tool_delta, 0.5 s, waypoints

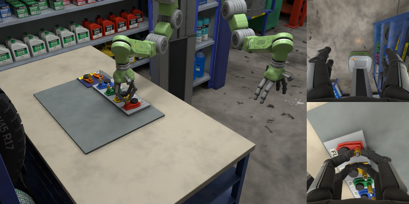R -141 749 1170, 0 100 0, -92 0 -39, 10, tips 18 -13 146, 18 13 146, -18 6 144, -18 -5 143. L 533 750 1176, 0 100 0, -86 0 -51, 126, tips 18 74 147, 18 -74 147, -18 -74 147, -18 74 147. Base. Camera 826, -1 55 83, 100 1 0

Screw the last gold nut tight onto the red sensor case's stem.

R501496501500500525490t500506498i500491497m500494498r500506498 L501500500500500500500 B500500500
